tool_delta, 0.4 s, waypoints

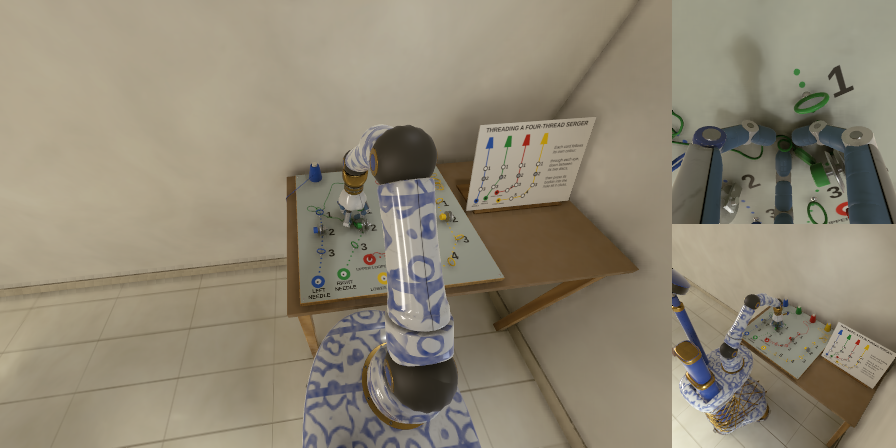R 54 672 558, -1 100 0, 66 1 -75, 20, tips 0 -18 133, 16 9 133, -16 8 132. Base. Head -6 51. Camera 1456, 0 78 62, 100 0 0

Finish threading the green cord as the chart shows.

R500500506500500500501t500500500i500500500m500500500 B500500500 E501500
